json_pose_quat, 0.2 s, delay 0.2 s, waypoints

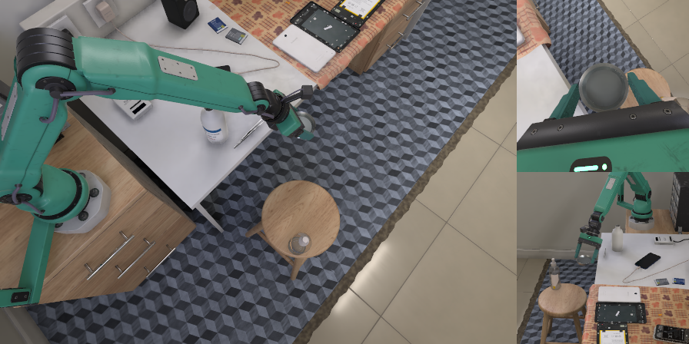R 622 180 801, 57 16 -81, 38 -92 8, 83. Camera 499 -201 1477, 0 34 -94, 100 -4 -1
{"arm": {"position": [0.622, 0.180, 0.801], "rotation": [0.023, -0.930, -0.196, -0.309], "gripper": 0.083}}

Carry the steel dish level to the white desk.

{"arm": {"position": [0.571, 0.280, 0.839], "rotation": [0.049, -0.910, -0.274, -0.306], "gripper": 0.075}}
